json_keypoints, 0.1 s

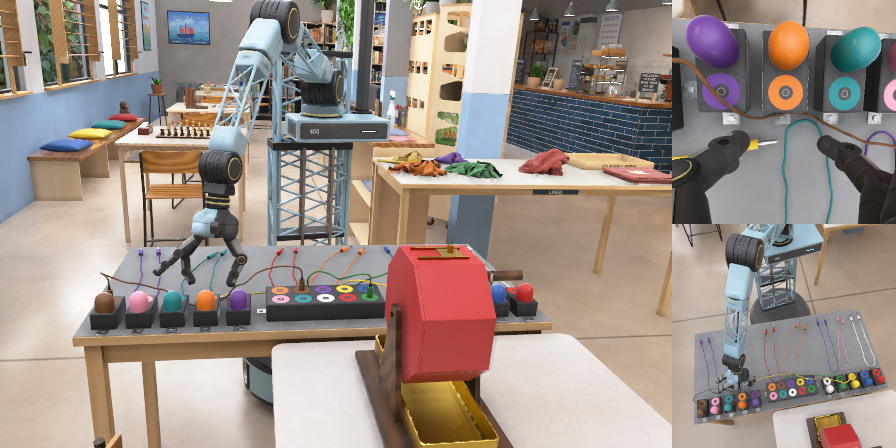R 731 -466 69, 19 -13 -97, -19 -98 9, 75, tips 0 -50 176, 30 125 157, 0 48 178, -30 125 157. Base. Camera 1984 -549 614, -91 29 -31, 30 95 4
{"arm": {"points": [708.9, -451.2, 185.7, 740.6, -420.1, 64.6, 722.3, -512.5, 73.0], "thumb": [0.0, -50.0, 175.6], "index": [30.3, 124.8, 156.9], "middle": [0.0, 47.8, 178.0], "ring": [-30.3, 124.6, 156.8]}, "base": [0.0, 0.0, 0.000]}

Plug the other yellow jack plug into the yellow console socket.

{"arm": {"points": [708.9, -450.9, 167.3, 740.7, -420.0, 46.3, 722.4, -512.0, 54.7], "thumb": [0.0, -49.9, 175.5], "index": [30.3, 124.5, 157.2], "middle": [0.0, 47.9, 178.1], "ring": [-30.3, 125.1, 157.3]}}
